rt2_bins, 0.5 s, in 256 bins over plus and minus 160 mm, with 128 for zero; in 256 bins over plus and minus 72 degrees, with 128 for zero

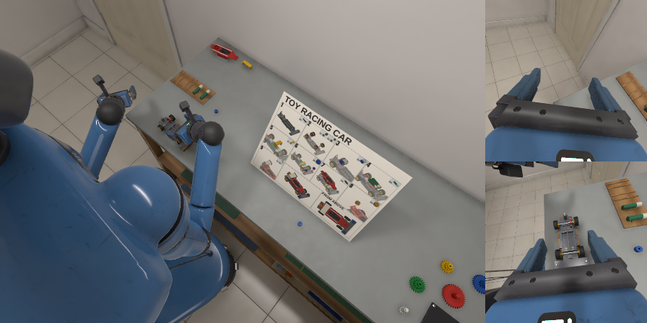R 427 52 87, 17 77 -62, 98 -21 0, 80. L 438 320 100, 58 58 -57, 71 -71 0, 94. Base. Camera 35 -432 1002, 37 22 -90, 47 -88 -2

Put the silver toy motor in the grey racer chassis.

0 128 128 128 128 128 128 38 128 128 128 128 128 128 0 115 69 128
